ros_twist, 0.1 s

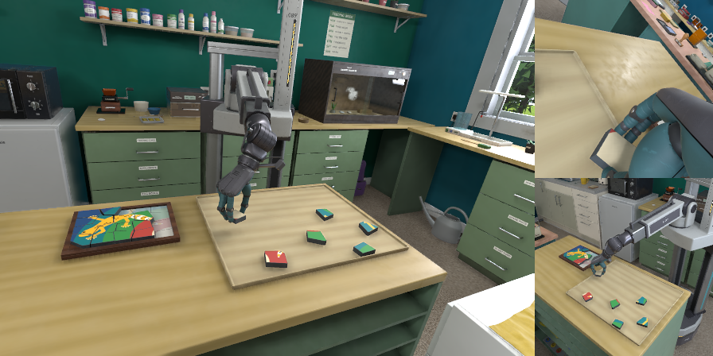R 675 54 69, 0 0 -100, 80 -60 -1, 36, tips 16 19 121, 24 70 123, 6 70 123, -8 28 64, -17 31 56. Base. Camera 1405 136 490, -92 0 -38, -4 100 9

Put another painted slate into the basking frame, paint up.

twist: {linear: {x: 0.025, y: -0.080, z: -0.001}, angular: {x: 0.00, y: -0.01, z: -0.73}}
gripper: {position: 0.021}
thumb: {thumb_x: 0.000, thumb_y: 0.000, thumb_z: 0.000}
index: {index_x: 0.000, index_y: 0.000, index_z: 0.000}
middle: {middle_x: 0.000, middle_y: 0.000, middle_z: 0.000}
ring: {ring_x: 0.000, ring_y: 0.000, ring_z: 0.000}
little: {little_x: 0.000, little_y: 0.000, little_z: 0.000}
cmd_vel: {linear: {x: 0.000, y: 0.000}, angular: {z: 0.00}}
